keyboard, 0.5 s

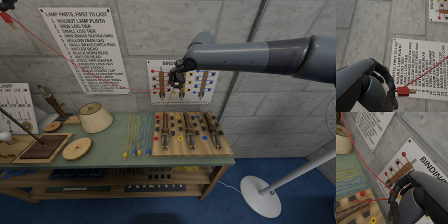R 41 267 506, 0 100 0, -53 0 85, 0, tips 15 42 107, 24 49 109, 6 45 63, -14 43 56. L -475 -22 435, -43 61 67, -62 34 -71, 0, tips 18 -39 107, 24 -52 109, 6 -45 64, -14 -43 56. Base. Head 0 40. Camera 1285, 0 64 77, 100 0 0

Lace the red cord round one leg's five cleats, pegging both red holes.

-
